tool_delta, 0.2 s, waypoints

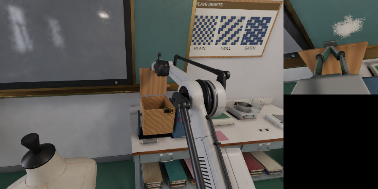R 105 217 1078, -12 26 96, 99 0 12, 0. Base. Camera 800, 0 40 92, 100 0 0

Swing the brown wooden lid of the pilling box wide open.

R494499493500497500500 B500500500
